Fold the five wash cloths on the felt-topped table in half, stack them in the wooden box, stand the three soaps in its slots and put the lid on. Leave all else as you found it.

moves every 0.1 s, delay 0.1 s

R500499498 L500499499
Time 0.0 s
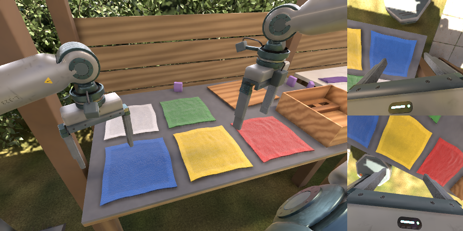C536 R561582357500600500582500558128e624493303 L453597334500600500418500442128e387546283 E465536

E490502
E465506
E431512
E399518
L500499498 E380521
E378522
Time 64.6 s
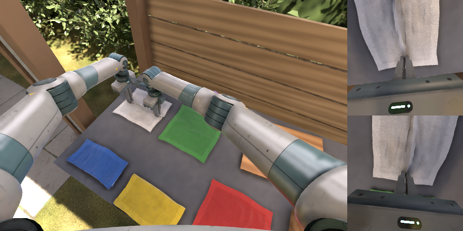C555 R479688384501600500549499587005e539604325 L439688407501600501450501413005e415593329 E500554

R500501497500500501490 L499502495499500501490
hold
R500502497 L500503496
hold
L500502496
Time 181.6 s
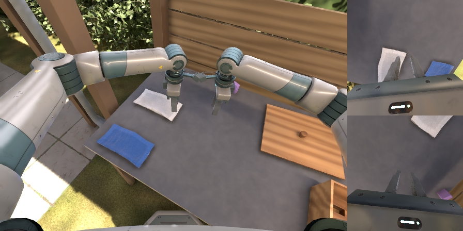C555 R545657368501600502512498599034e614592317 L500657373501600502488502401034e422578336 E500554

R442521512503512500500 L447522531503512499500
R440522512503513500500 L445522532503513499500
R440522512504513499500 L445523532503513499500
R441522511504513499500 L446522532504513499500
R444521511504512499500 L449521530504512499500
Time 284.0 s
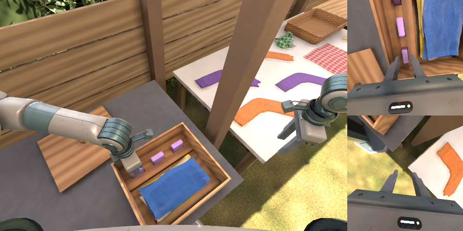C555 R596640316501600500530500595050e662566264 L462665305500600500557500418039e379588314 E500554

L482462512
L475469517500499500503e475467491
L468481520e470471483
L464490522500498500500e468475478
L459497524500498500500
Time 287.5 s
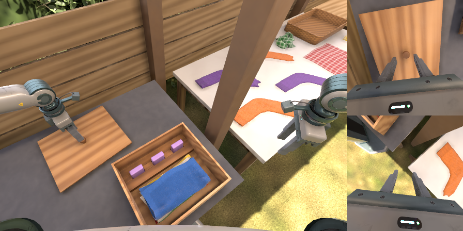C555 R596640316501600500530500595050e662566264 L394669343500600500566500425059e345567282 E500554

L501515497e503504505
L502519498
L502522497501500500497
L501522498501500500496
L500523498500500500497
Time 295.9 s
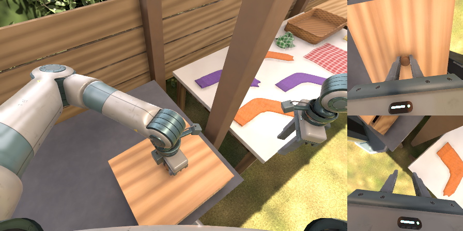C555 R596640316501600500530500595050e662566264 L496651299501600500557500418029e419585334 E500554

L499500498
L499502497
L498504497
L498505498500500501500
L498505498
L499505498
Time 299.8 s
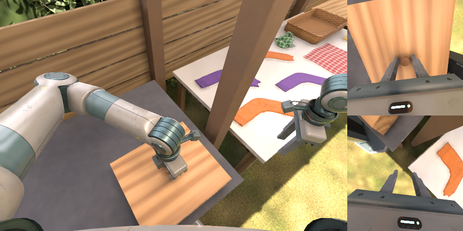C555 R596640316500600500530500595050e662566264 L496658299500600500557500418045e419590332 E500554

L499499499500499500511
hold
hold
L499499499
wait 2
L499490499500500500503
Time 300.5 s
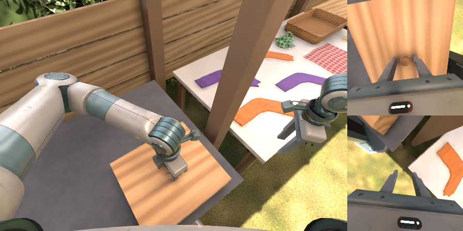C555 R596640316500600500530500595050e662566264 L496658299500600500557500418056e419590332 E500554

L499481499500500500505
L499473499
L498471500500500500503
L494471501
L489471502500500500503
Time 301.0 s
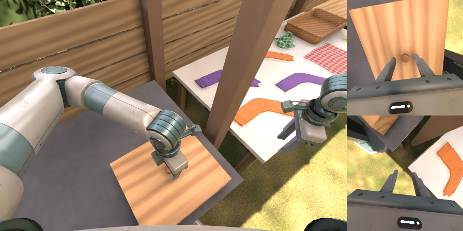C555 R596640316500600500530500595050e662566264 L496650299500600500557500418064e419586334 E500554

L479471506500499500500
L469472510500498500503
L460476514500498500500e451474493
L455482516500497500500e444476488
L453489516500497500500e441479483
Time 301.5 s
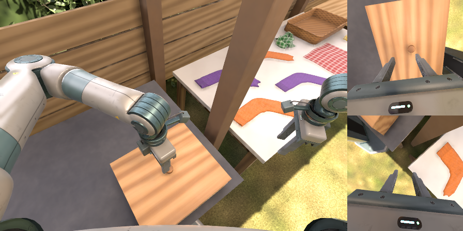C555 R596640316500600500530500595050e662566264 L486640303500600500559500419070e410577334 E500554

L454495516500497500500
L453497516500497500500
L453499516500497500503
L451499517500497500500
L450500517500497500500
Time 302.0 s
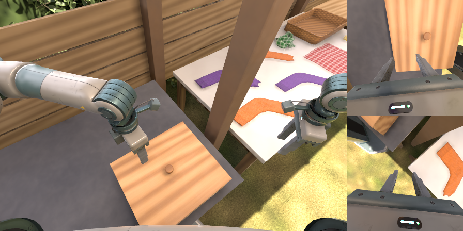C555 R596640316500600500530500595050e662566264 L468638310501600500562500422073e387571326 E500554

L449500517500496500500
L449501517500496500503
L449501517501496501500e454487460
L450501517501497501500
L451501517501497501500
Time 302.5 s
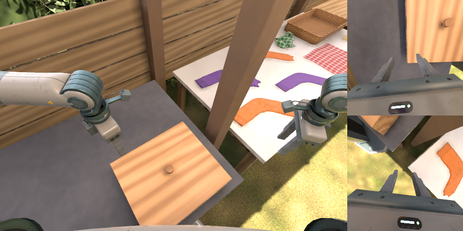C555 R596640316500600500530500595050e662566264 L449638317501600500566500425076e366567310 E500554

L452501517500497500500
L453501516500497500500
L454502516500497500503
L457502515500497500500
L459502514
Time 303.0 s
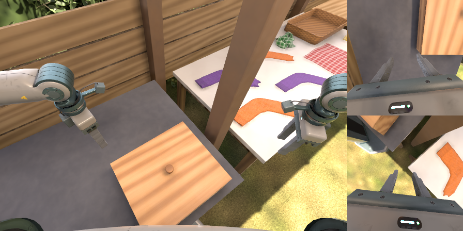C555 R596640316501600500530500595050e662566264 L430639324500600500569500428079e352563294 E500554

L462502513501498500500
L465502512501498501500e486491478
L468502511501498501500e490494482
L472501510500498501500e492495486
L481501506e494498490
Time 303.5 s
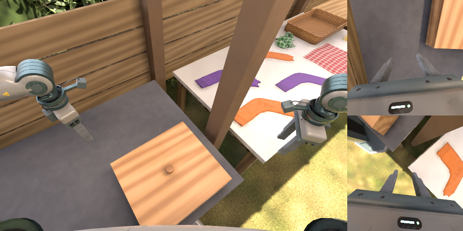C555 R596640316501600500530500595050e662566264 L416640329500600500571500430079e345560284 E500554

L489500503500499500500
hold
hold
hold
hold
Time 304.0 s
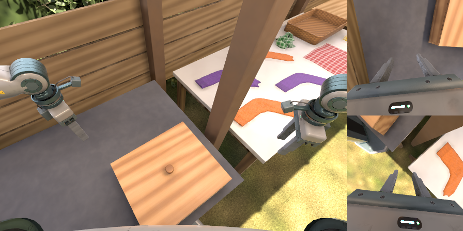C555 R596640316501600500530500595050e662566264 L412640331500600500572500430079e344560281 E500554

hold
L501499499
hold
hold
hold
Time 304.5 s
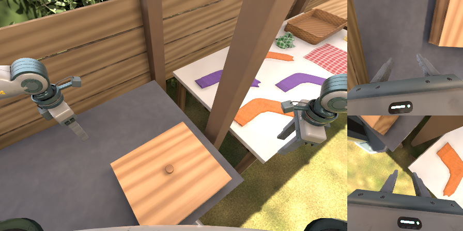C555 R596640316501600500530500595050e662566264 L412640331500600500572500430079e344560281 E500554

done
